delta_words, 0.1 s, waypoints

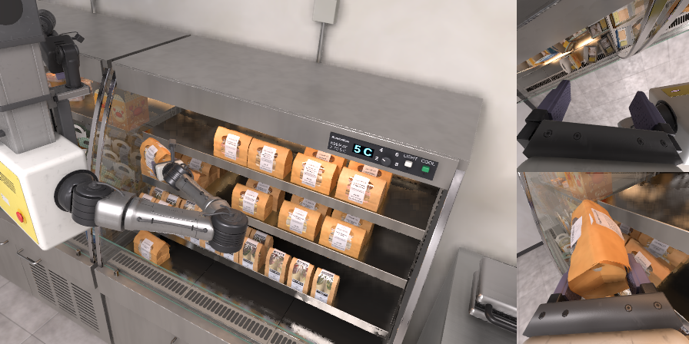R -301 817 1289, -45 27 85, 88 -1 47, 64. L -696 540 1464, 10 99 10, 45 4 -89, 94. Base. Camera 2065, 3 54 84, 100 -6 0

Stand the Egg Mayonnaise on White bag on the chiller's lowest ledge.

R right 10 down 80 near 30 tipaway 0 close 2 L up 1 tipaway 0 B500500500
